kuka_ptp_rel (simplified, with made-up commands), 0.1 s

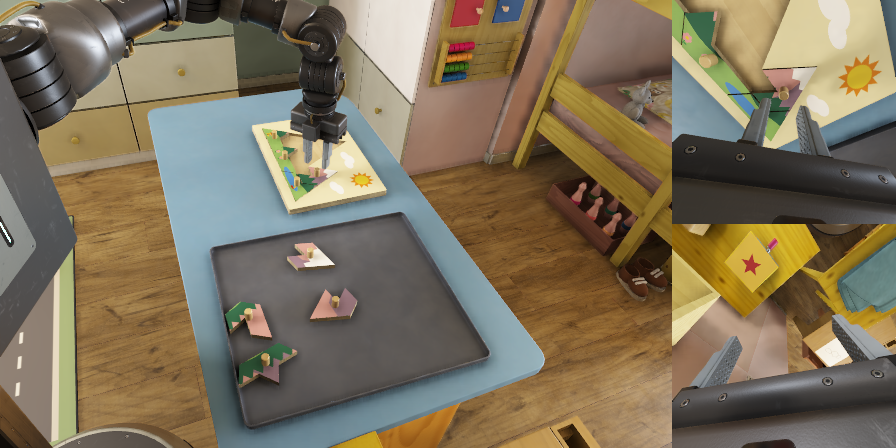R joints -13 136 20 112 -72 41 133, 416 -456 382, 0 0 -100, 0 100 0, 110. L joints 98 78 -114 87 -74 3 -12, 411 629 71, 0 0 -100, 94 -34 0, 32. Torso joints 733. Base. Camera 493 -246 731, -2 72 -70, 99 9 6

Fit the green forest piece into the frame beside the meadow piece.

L: PTP_REL {A1 -0.15, A2 -0.24, A3 0.87, A4 3.92, A5 -0.63, A6 -0.91, A7 4.05}
